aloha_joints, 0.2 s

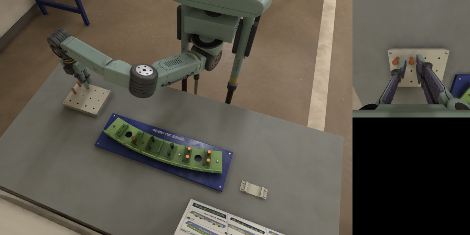R joints 19 111 89 83 70 94 77, 487 -496 936, 0 1 -100, 0 100 1, 24. Torso joints 602. Base. Camera 985 176 1823, -45 -20 -87, -36 93 -3
[0.326, 1.930, 1.550, 1.455, 1.215, 1.639, 1.345, 0.20, 0.602, 0.000, 0.000, 0.000]

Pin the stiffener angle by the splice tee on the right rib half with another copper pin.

[0.316, 1.916, 1.558, 1.478, 1.228, 1.616, 1.337, 0.20, 0.602, 0.000, 0.000, 0.000]
